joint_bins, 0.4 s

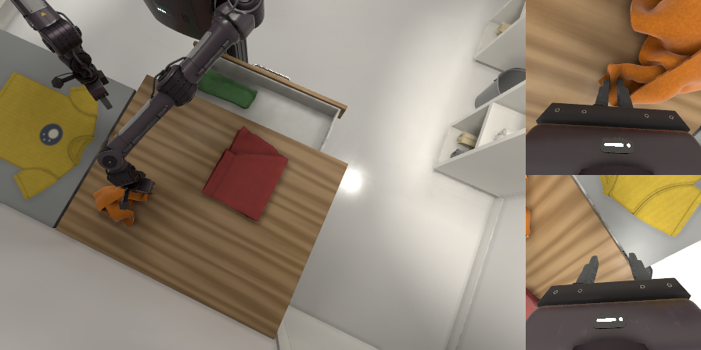R joints 117 46 -117 122 -71 2 14, 441 -178 992, 18 0 -98, -49 -87 -9, 56. L joints 85 -14 -139 19 -60 36 -29, 672 65 866, 11 3 -99, 22 -97 0, 14. Torso joints 752. Base. Camera 637 533 2011, -18 -8 -98, -42 91 0

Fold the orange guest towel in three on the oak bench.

128 128 128 128 128 128 128 130 129 126 115 129 136 139 138 16 128 128 128 128
